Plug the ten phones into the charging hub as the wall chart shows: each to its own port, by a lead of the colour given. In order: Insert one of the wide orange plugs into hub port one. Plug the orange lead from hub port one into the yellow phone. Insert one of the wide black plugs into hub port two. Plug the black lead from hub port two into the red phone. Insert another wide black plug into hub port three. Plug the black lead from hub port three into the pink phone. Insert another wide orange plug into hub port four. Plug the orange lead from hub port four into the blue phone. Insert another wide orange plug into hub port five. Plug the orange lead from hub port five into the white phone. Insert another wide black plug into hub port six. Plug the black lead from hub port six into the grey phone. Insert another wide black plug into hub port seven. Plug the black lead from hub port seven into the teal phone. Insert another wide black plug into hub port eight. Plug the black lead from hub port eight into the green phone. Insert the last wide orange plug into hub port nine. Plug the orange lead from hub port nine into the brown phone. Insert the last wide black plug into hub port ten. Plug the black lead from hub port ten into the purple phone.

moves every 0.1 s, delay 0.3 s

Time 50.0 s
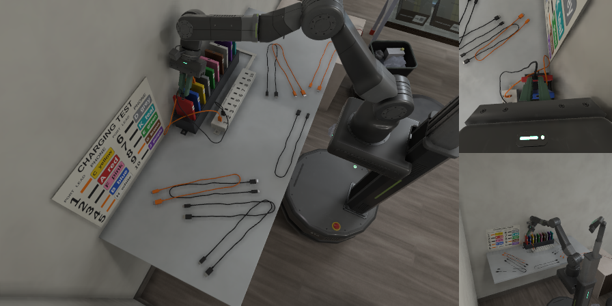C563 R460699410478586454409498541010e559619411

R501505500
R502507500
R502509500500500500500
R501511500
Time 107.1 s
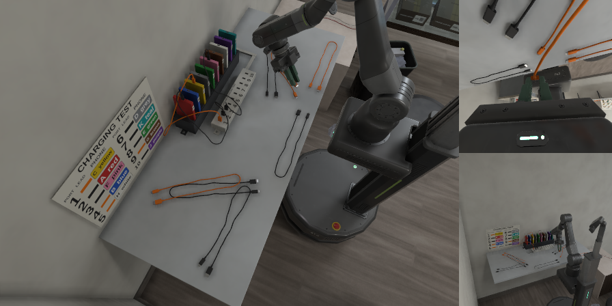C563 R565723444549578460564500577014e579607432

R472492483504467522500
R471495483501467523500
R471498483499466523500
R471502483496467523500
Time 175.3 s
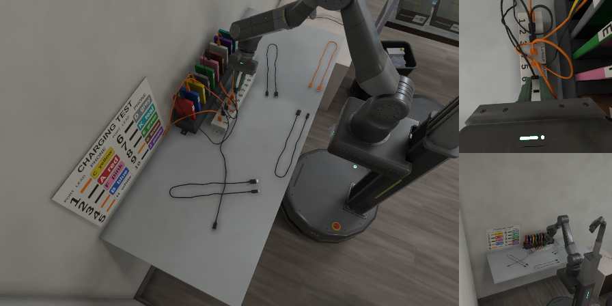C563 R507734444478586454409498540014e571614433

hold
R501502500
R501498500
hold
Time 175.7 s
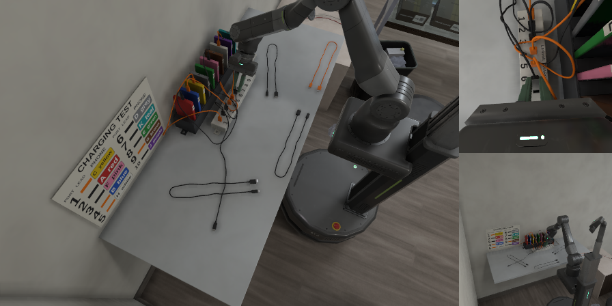C563 R507735444477586454409498540014e570615434

hold
R501498500500500500510
R501498500500500500509
hold
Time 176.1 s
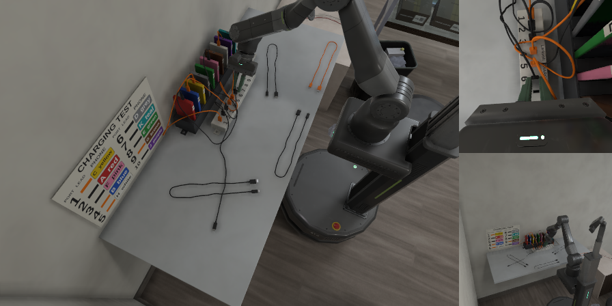C563 R507735444478586454409498540014e570615433

hold
R502496501
R503490505499500499500
R505479510500500499500
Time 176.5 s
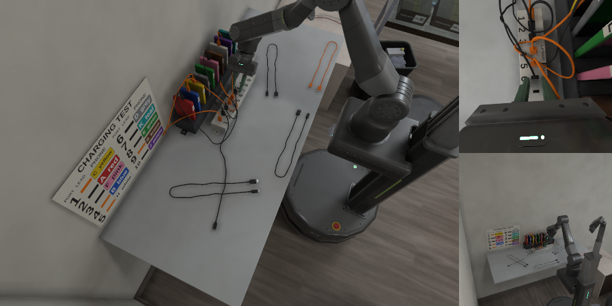C563 R507735444478586454409498540023e570614433

R508467516502500498500
R513460511505502497500
R520461500509505496500
R526471482511511494500
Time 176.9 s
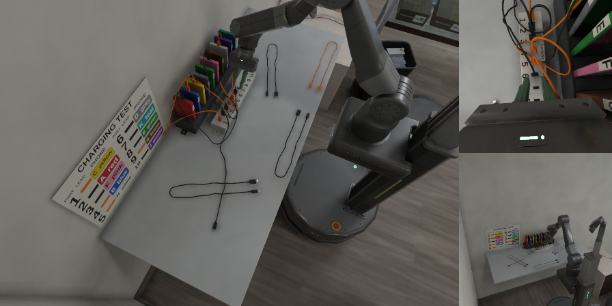C563 R508730447479586454409499541023e573612433

R529486462512518493500
R528497454512522492508
R523499456511523492500
R517498460509522491500
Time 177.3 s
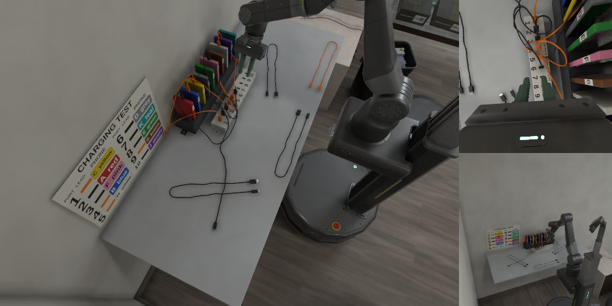C563 R516715447481592466413500549023e586600424

R512497462508522491500
R506497461507523490500
R501496459506525489500
R495494457505528487500
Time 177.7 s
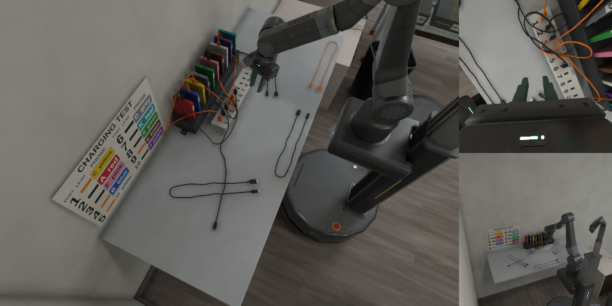C563 R526714427486598488434499575031e597593408

R490492455504531485500
R486492453503534483500
R484492452501535482500
R484492452498536482500
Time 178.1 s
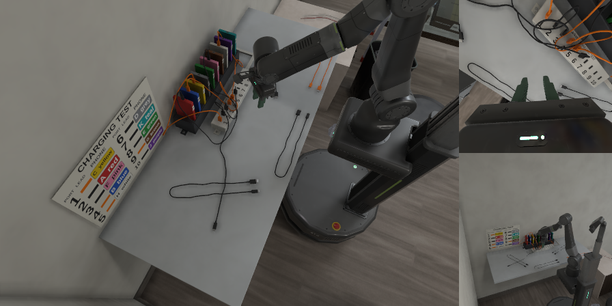C563 R526712409501600501466499594031e595593398

R484494452495536483500
R483497452493536483500
R483500451490537484500
R483503451488537486500
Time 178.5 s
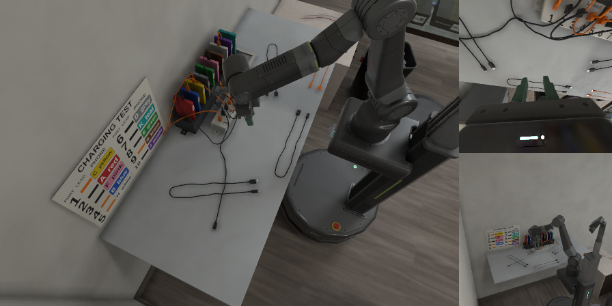C563 R519708388527596496518499598031e581601390

R483506451486536488500
R482510449485537489500
R481515448484537491500
R480518447483536494500
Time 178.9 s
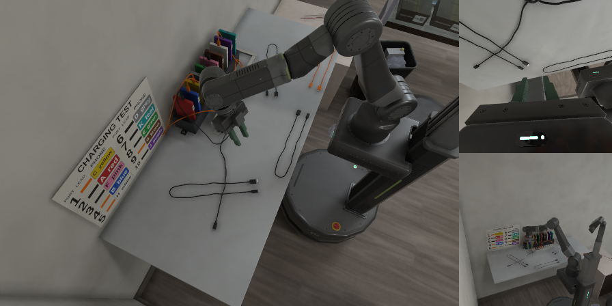C563 R511708366538586466567499574031e569610388

R479521447482535496500
R479522446483533499500
R479523446485530500500
R482523452489524501500
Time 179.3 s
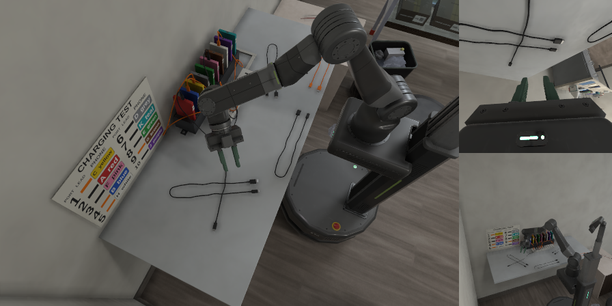C563 R502715343521570431596500529031e563615387

R486525462493515502500
R490523474496508502500
R494519485
R498513493
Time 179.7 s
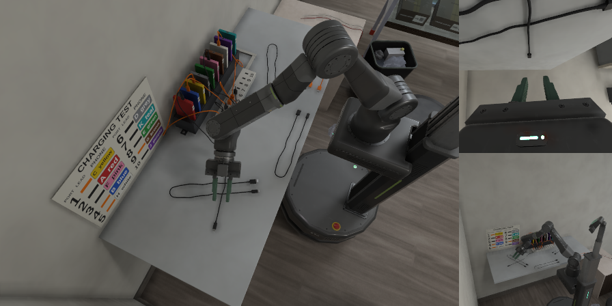C563 R493726319490553416599500488031e559622380

R499507497
R500504499500501500500
R500501500
hold
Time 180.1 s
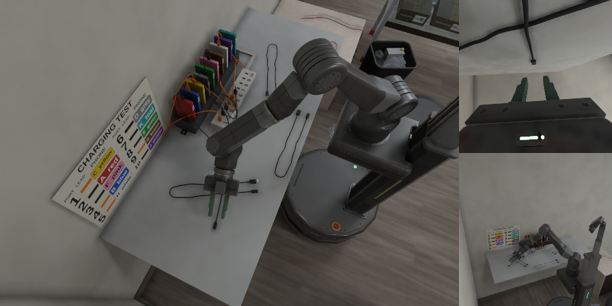C563 R490735310483550415598500481031e555629375

hold
hold
hold
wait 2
R502498501
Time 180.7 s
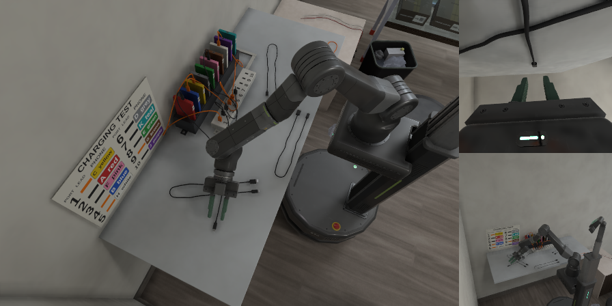C563 R490736310483550415598500480031e554630374

hold
R501499501
hold
R501500500500500500483
R501502499
R500506497
R500510494
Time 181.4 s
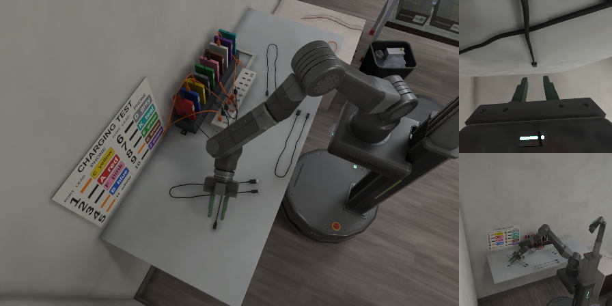C563 R490736310483550415598500480031e554630374

R500512493
R500512493
R500510494
R501507496
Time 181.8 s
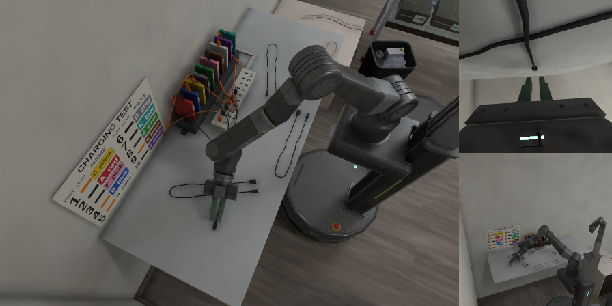C563 R489739308483550415598500480014e553632373

R501504498
R501501499
hold
R501499500500500500485
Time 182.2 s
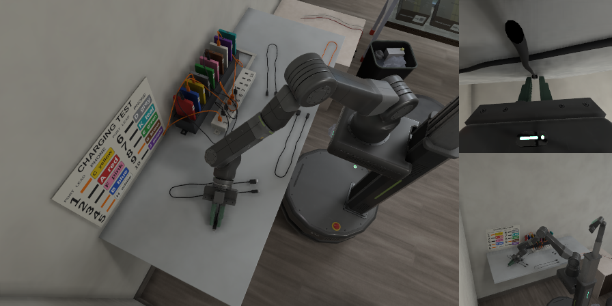C563 R489744306483550415598500480014e551636371

hold
hold
hold
hold
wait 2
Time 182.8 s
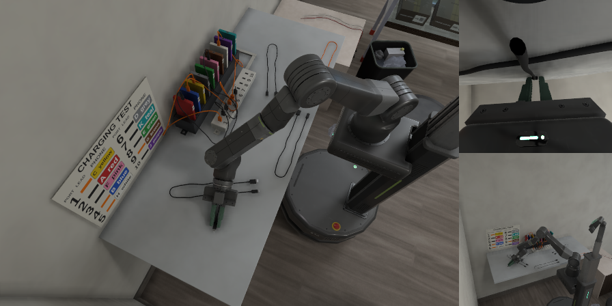C563 R489744306483550415598500480011e550636371

hold
R501493502
R501485504500499500500
R503472509503495500500
R505462514506490500500
R509455525509484500500
R513454536512478500500
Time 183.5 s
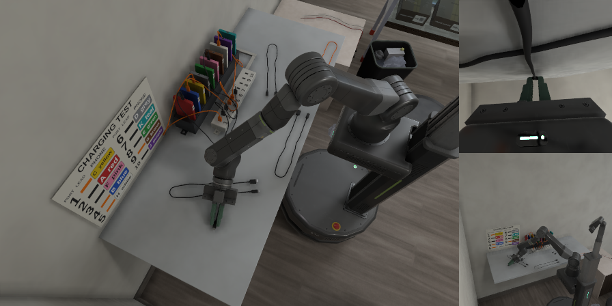C563 R489741306483550415598500481010e552634372

R514454542514473501500
R515455543516470502500
R515455543517468505500
R515455544518466507500
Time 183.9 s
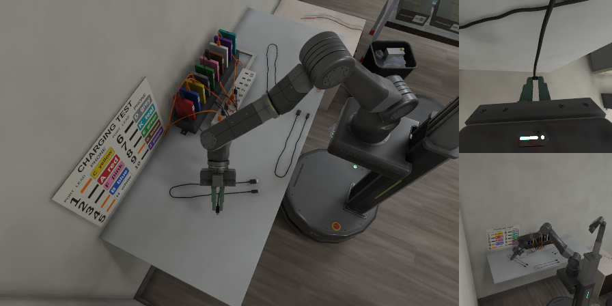C563 R492723317502561421600501504010e559623377

R516459545517465510500
R517464546515464512500
R517470548514464514500
R517476550512464515500
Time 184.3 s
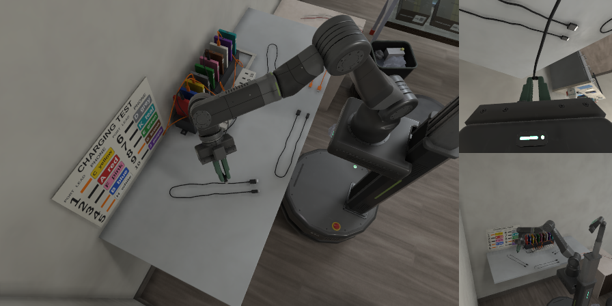C563 R498704336529579447587501549010e565616379

R518484552510464516500
R518490553508464518500
R517495554505464519500
R515498555502464519500
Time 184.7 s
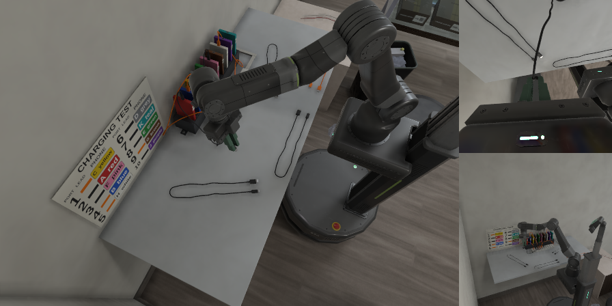C563 R505691356530593481549501587010e576606381

R509500556500465519500
R502500555498467518500
R495500551496469516500
R488499547494472514500
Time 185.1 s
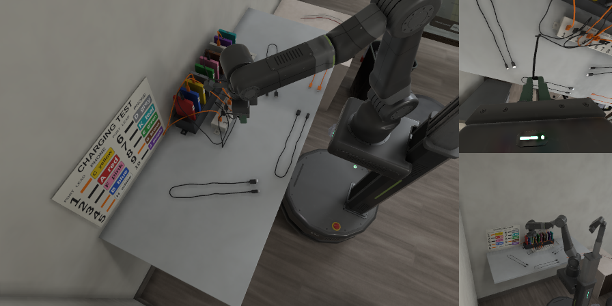C563 R513688380508600499497501600010e594595389

R482499543493475512500
R477499542493476511500
R474500542492475511500
R472501543491475510500
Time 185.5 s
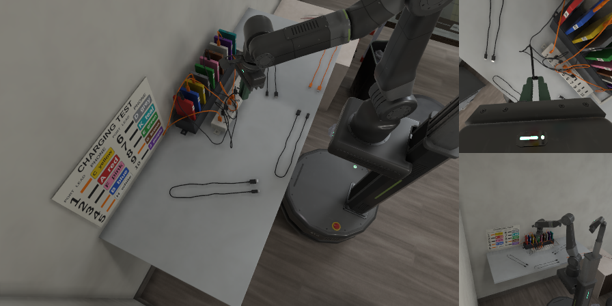C563 R511688402485598491452501588010e603590399

R470507539490476508500
R470515532490478507500
R472519522492483505500
R476518513495490503500
